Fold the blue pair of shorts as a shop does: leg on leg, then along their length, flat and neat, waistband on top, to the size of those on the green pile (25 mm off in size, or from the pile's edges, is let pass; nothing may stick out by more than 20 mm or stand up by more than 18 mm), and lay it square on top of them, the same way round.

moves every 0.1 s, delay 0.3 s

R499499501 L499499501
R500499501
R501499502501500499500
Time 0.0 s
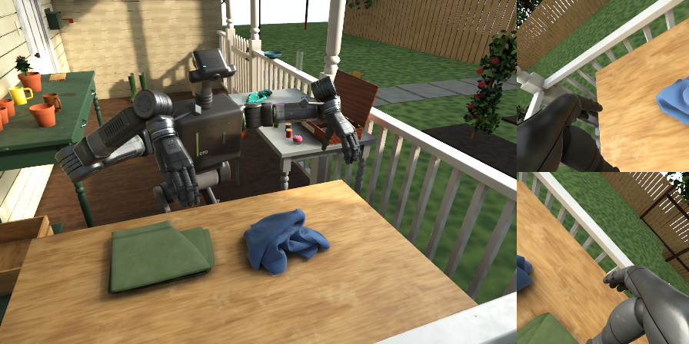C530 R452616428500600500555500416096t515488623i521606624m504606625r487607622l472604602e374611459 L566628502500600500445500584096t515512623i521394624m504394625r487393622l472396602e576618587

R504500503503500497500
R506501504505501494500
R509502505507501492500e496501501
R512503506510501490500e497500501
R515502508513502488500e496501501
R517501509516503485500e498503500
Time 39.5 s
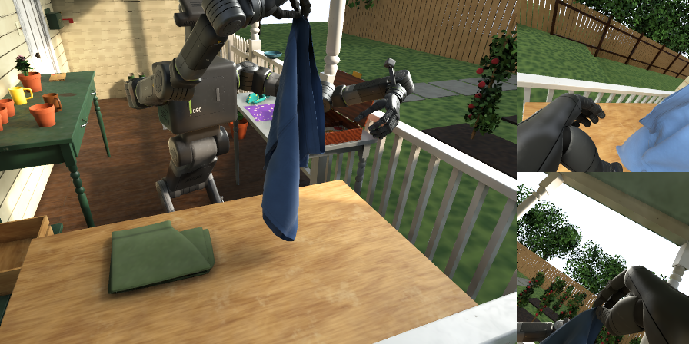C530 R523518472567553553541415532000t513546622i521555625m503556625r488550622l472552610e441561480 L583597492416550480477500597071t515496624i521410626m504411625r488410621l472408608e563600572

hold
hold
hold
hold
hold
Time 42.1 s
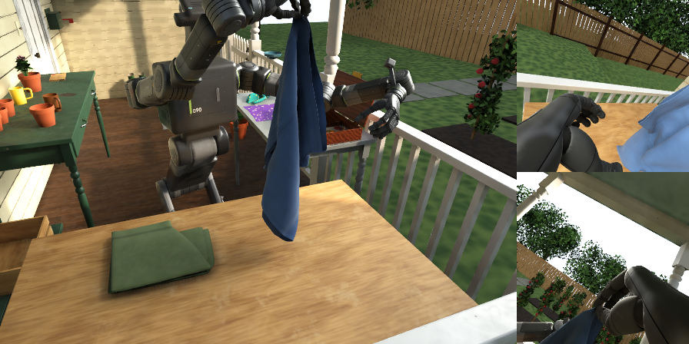C530 R523518472567553553541415532000t513546622i521555625m503556625r488550622l472552610e441561480 L583597492416550480477500597071t515496624i521410626m504411625r488410621l472408608e563600572

hold
hold
hold
hold
hold
hold
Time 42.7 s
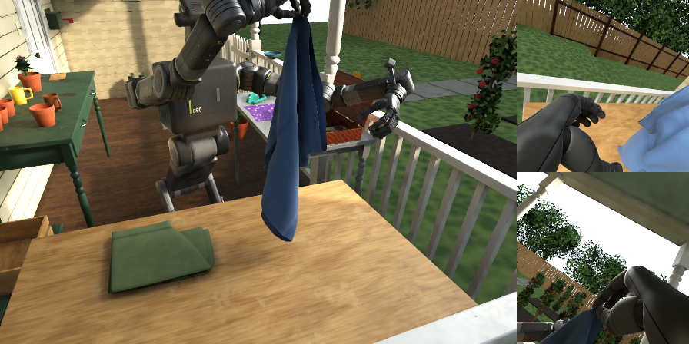C530 R523518472567553553541415532000t513546622i521555625m503556625r488550622l472552610e441561480 L583597492416550480477500597071t515496624i521410626m504411625r488410621l472408608e563600572

hold
hold
hold
hold
hold
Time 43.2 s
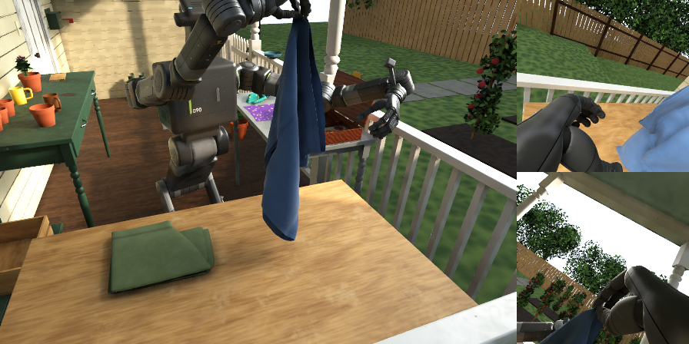C530 R523518472567553553541415532000t513546622i521555625m503556625r488550622l472552610e441561480 L583597492416550480477500597071t515496624i521410626m504411625r488410621l472408608e563600572

hold
hold
hold
hold
hold
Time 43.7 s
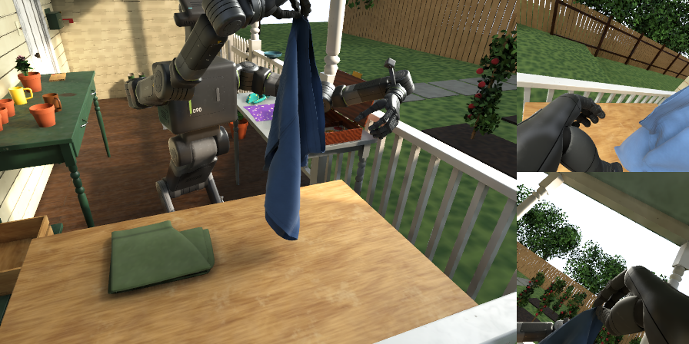C530 R523518472567553553541415532000t513546622i521555625m503556625r488550622l472552610e441561480 L583597492416550480477500597071t515496624i521410626m504411625r488410621l472408608e563600572

hold
hold
hold
hold
L495499497500501499500
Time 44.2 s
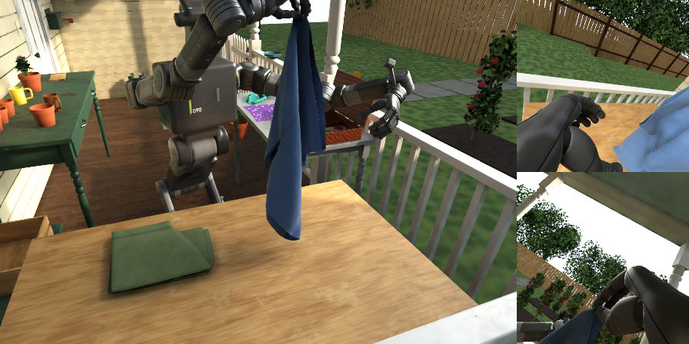C530 R523518472567553553541415532000t513546622i521555625m503556625r488550622l472552610e441561480 L583597492416550480477500597071t515496624i521410626m504411625r488410621l472408608e563600572

L492500493t500499500l500501500
L487502488501503498500i500501500
L484503485501504497500m500501500
L481502483500504496500l500501500
L480503484500504496500t500499500r499501500l500500501
L479504484501504496500i500501500l501502501
L480503485501505496500i500499500r500501500l500500501
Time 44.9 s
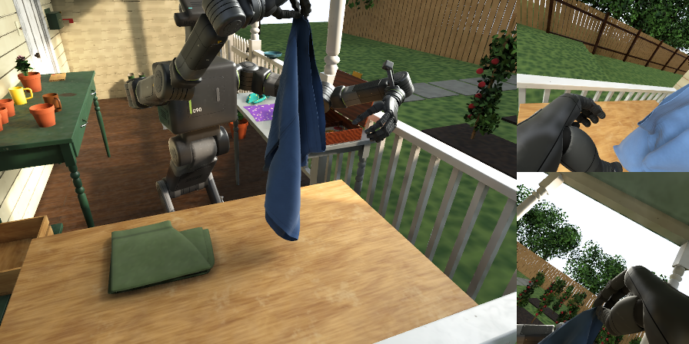C530 R523518472567553553541415532000t513546622i521555625m503556625r488550622l472552610e441561480 L578598486416553485482500598069t515495624i521411626m504411625r488410621l472409608e561599567

L479502485500505496500i500501500m500501500
L480503486500504496500i500499500m499500500r500501500
L479504486500504496500i500501500m500501500
L479503487501504496500t500499500i500501500
L479503487501505496500t500495500i500502500m500501500
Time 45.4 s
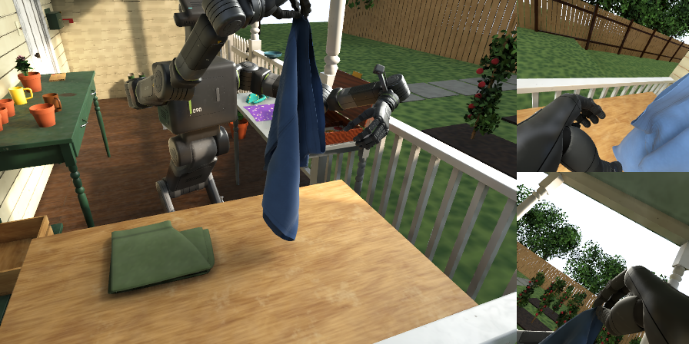C530 R523518472567553553541415532000t513546622i521555625m503556625r488550622l472552610e441561480 L568601478419558492490500599068t515495624i521411626m504412625r488411621l473412609e558600561

L480502488500505496500t500498500m500501500r500501500l500499500
L479503489500506497500t500496500m500501500
L478503491500507498500t500501500i500502500m500502500r500502500l499500500
L476503494500508498500l499499500
L475502498500508498500t500501500i500502500m500502500r500502500l500501500
